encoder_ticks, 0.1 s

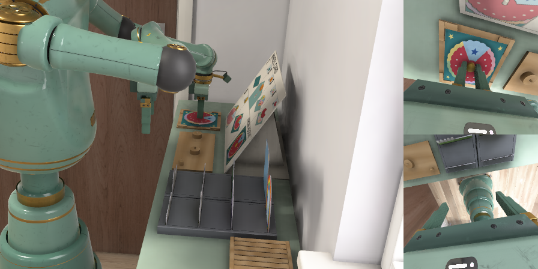R joints 87 9 -98 118 -133 103 -103, 284 16 221, 0 0 -100, 0 -100 0, 110. L joints 30 51 -32 63 85 -91 20, 429 518 29, -1 1 -100, -6 -100 -1, 19. Torso joints 418. Base. Camera 387 -1323 817, 2 90 -43, 100 0 5
3033,2152,938,3388,538,3225,878,110,2392,2629,1682,2762,3014,1015,2278,19,418,0,0,2048

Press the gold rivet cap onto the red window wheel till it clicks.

3034,2153,939,3390,538,3226,879,110,2387,2636,1683,2777,3020,1012,2287,0,418,0,0,2048
